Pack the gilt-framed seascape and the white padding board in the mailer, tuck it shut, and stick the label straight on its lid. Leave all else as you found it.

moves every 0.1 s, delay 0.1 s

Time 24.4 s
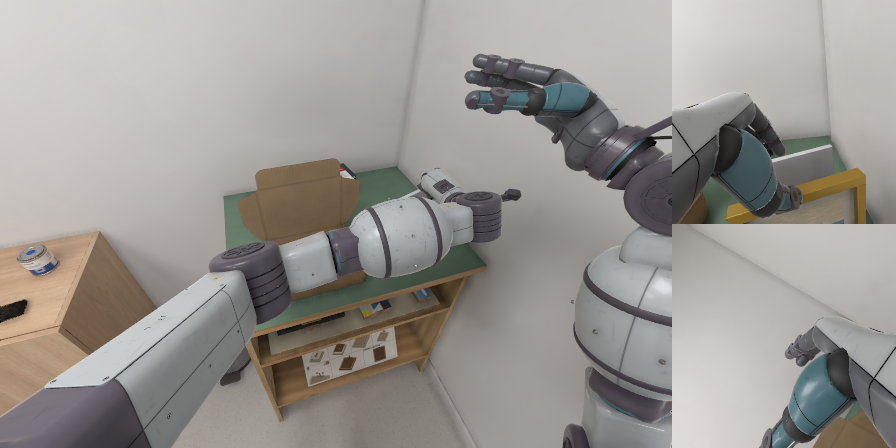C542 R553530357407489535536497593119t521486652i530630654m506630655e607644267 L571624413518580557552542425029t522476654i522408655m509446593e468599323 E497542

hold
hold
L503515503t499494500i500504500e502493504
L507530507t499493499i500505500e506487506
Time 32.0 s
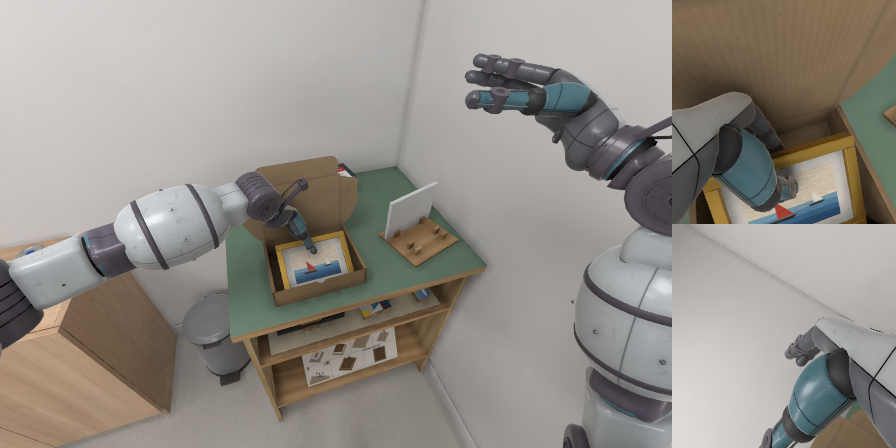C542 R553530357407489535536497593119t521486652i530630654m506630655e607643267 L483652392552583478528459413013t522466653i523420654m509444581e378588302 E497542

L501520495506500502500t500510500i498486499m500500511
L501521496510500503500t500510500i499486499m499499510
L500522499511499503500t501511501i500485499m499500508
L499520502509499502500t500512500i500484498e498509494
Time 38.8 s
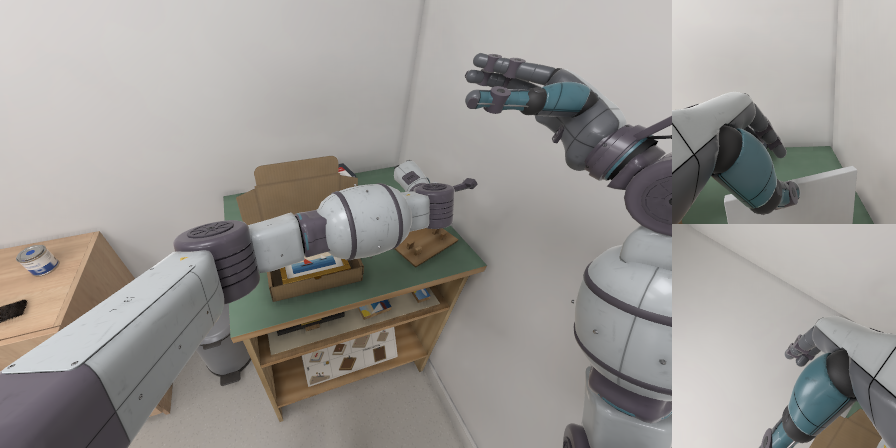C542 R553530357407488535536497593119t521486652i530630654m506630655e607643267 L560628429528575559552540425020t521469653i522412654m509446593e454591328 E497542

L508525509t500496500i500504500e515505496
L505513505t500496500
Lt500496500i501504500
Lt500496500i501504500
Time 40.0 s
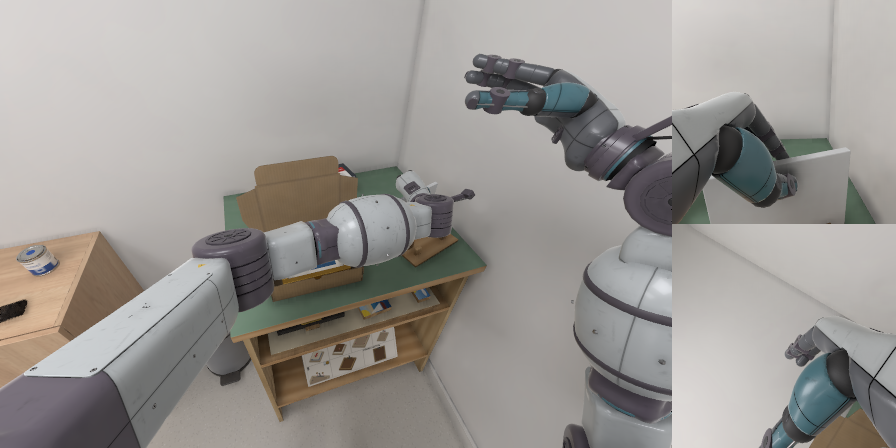C542 R553530357407488535536497593119t521486652i530630654m506630655e607644267 L562636432528575560552540425005t522461654i524426655m509445593e460594327 E497542

Lt500498500i500500499
L500499501t501486496i502511496m500500498
L500489501t502475492i504522491m500500496
L499476500t502473491i504524491
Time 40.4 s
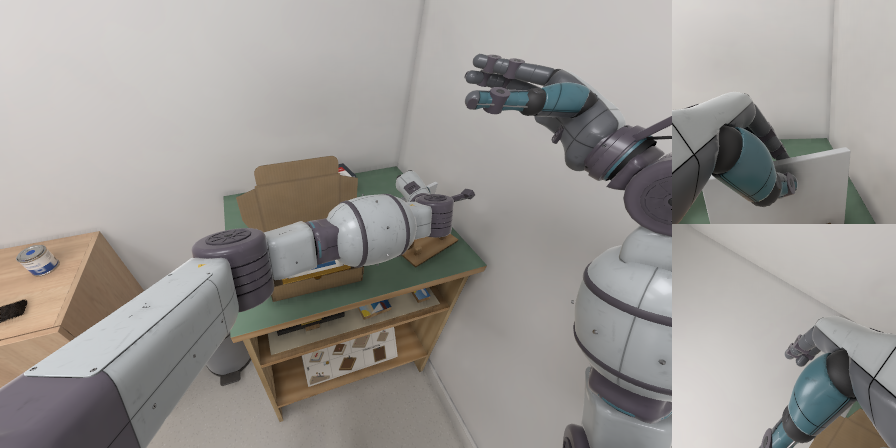C542 R553530357407488535536497593119t521486652i530630654m506630655e607644267 L562636432528575559552540425002t522459653i524429654m509445592e460594327 E497542

L496466496503501500500t501477492i503520492m500500496e486488507
L491466491506503502500t502475491i504523491m500500496e477488507
L480468483509506503500t504478492i504521491m500500496e460491505
L470467476512507504500t506477492i504521491m500500496e446492502
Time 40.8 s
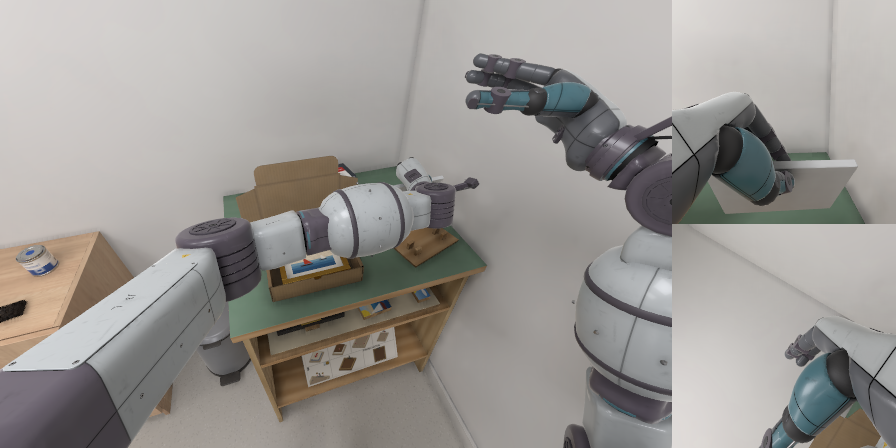C542 R553530357407488535536497593119t521486652i530630654m506630655e607643267 L560622430529572563550545426000t519456652i525431654m509445587e455590329 E497542

L461473472512507504500t506474490i503524489m500500496e439494498
L457481470510507504500t506472489i503525488m500500496e438496494
L454485471509506503500m500500496e437496490
L453490471508506503500i502525488e438496487
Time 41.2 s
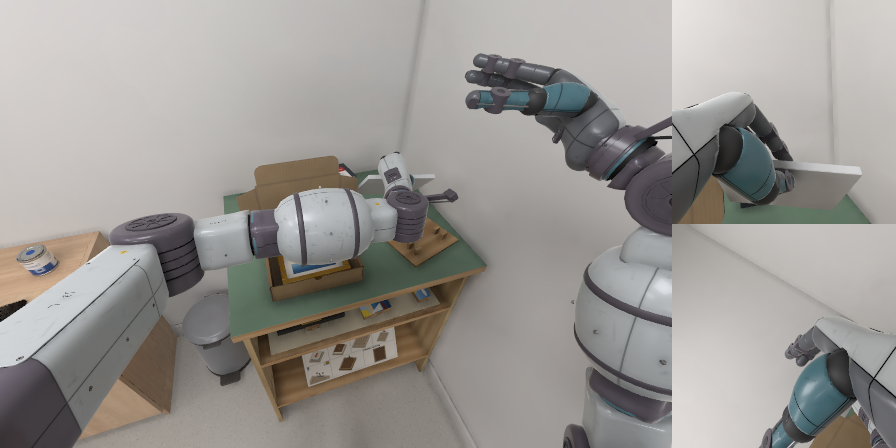C542 R553530357407488535536497593119t521486652i530630654m506630655e607644267 L544611418532563571540559430000t520456652i528431654m509445582e431588328 E497542

L451497472507505503500t507473489m500499498e439497483
L449500473506505503500e441497480
L448503474506504503500t511473489i504524489m500499499e443497476
L448507474505504504500e445497473
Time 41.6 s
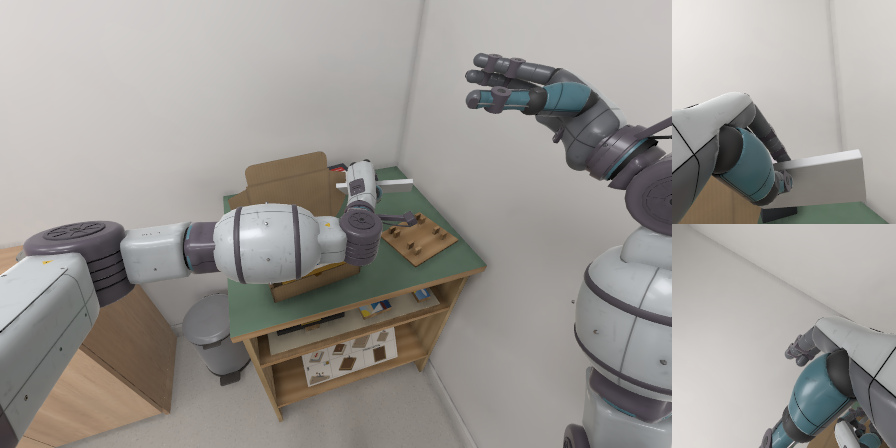C542 R553530357407488535536497593119t521486652i530630654m506630655e607643267 L524609406534557574532567433000t517456652i525431653m509444579e406586321 E497542

L449511475505504504500e447497471
L449514477505504503500i505523490e449498468
L450519478505504503500e452499466
L450521479505504503500t510473490e455498464
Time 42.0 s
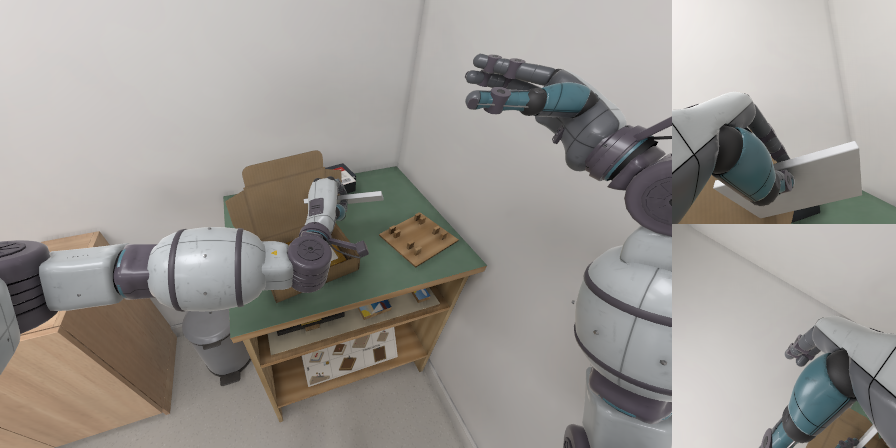C542 R553530357407488535536497593119t521486652i530630654m506630655e607644267 L503613396536554576525573437000t519456652i524431654m509444579e384585309 E497542

L451525480504503504500e459499463
L455526482504503504500e465499465
L472518489t507474490i504523490
L489508496501501501500
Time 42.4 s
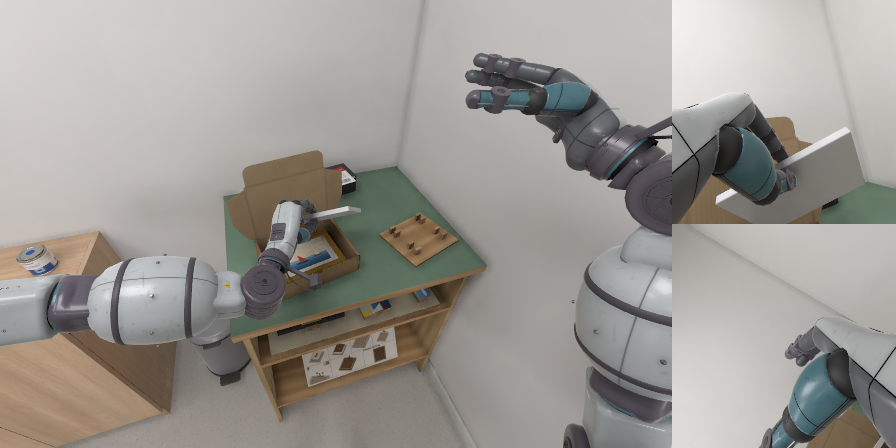C542 R553530357407488535536497593119t521486652i530630654m506630655e607644267 L485622387537551578518578440000t522456653i524430654m509444579e367584295 E497542

hold
Lt505481493i503517493m500500499
Lt504488496i501510496
Lt504490497i501509497
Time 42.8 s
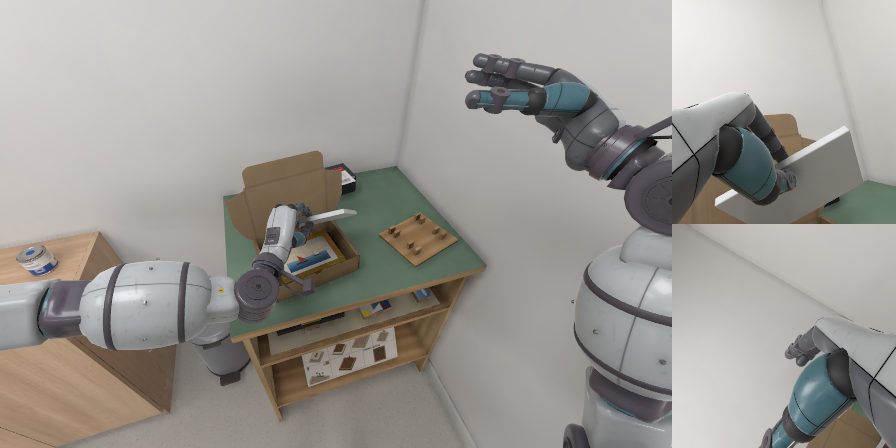C542 R553530357407488535536497593119t521486652i530630654m506630655e607643267 L483623387537551578518578440000t523456652i524430654m509444578e365584292 E497542

L498500501t504489497
Li502511496
hold
hold
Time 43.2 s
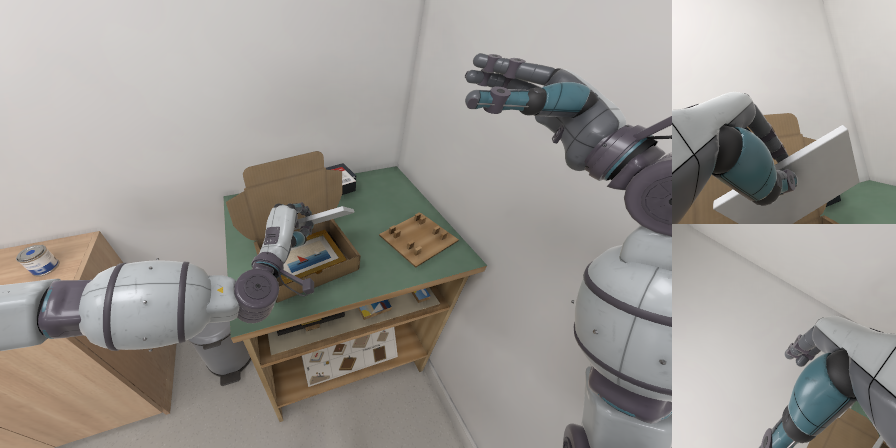C542 R553530357407488535536497593119t521486652i530630654m506630655e607644267 L483623387537551578518578441000t523457653i524429654m509444578e365584292 E497542

L502501497499495503500
L504503494498490507500
L506504493497488509500t503486496i502513496m500500501
L506504495496487510500t502483495i502515495e520506517
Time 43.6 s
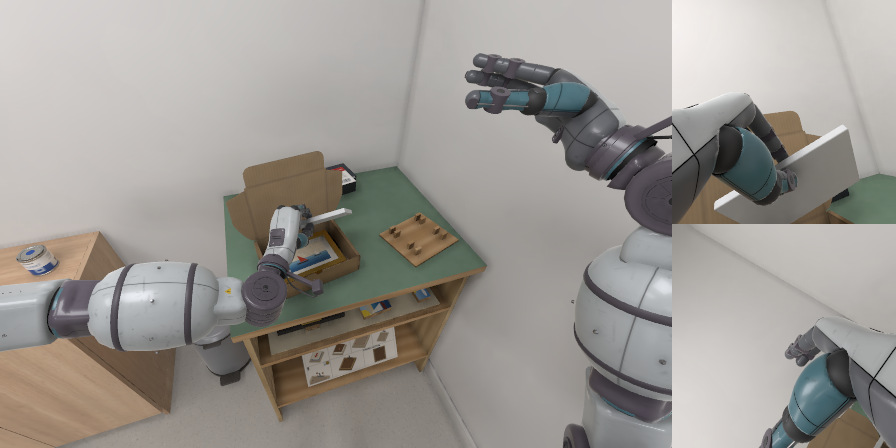C542 R553530357407489535536497593119t521486652i530630654m506630655e607644267 L484624386527554580518578441000t524457653i525429654m509444578e367585294 E497542

L505503495496487510500t503480493i503518493e522506519
L505503495497487510500t504478492i504522491e524508518
L505505496497487510500t504475491i504524490e525510517
L505502497497487510500t505473489i505527488e527508518
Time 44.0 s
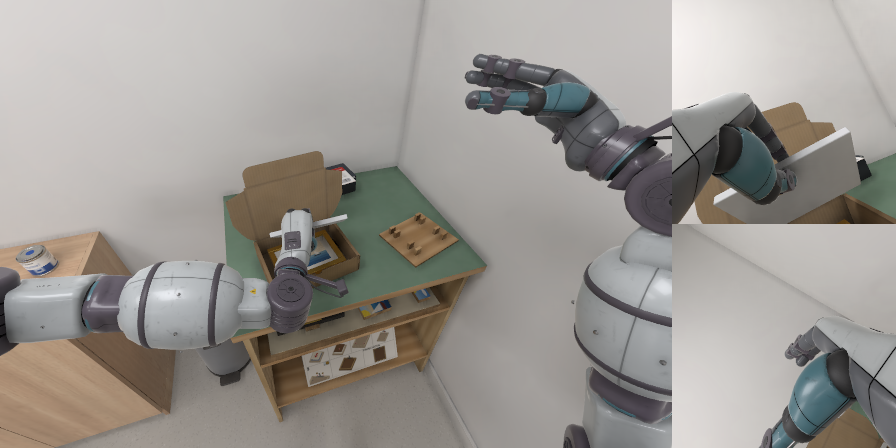C542 R553530357407489535536497593119t521486652i530630654m506630655e607644267 L485626384505560580518578440000t523456653i525429654m509444579e375588300 E497542

L505504497496487510500
L505504497496488510500
L503502498498492507500
hold
